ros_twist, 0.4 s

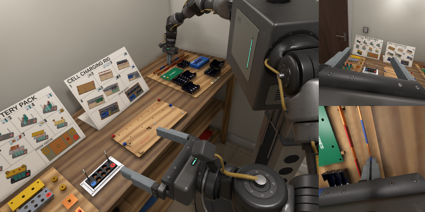R 389 -726 24, 15 17 -97, 73 -68 0, 2. L 433 399 425, 85 -52 -7, -52 -85 -5, 110. Base. Camera 370 667 759, 7 -77 -63, -99 -1 -10

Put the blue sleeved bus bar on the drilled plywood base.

right_twist: {linear: {x: -0.002, y: 0.012, z: 0.084}, angular: {x: 0.00, y: 0.00, z: 0.00}}
right_gripper: {position: 0.000}
left_twist: {linear: {x: 0.000, y: 0.000, z: 0.000}, angular: {x: 0.00, y: 0.00, z: 0.00}}
left_gripper: {position: 0.110}
cmd_vel: {linear: {x: 0.000, y: 0.000}, angular: {z: 0.000}}
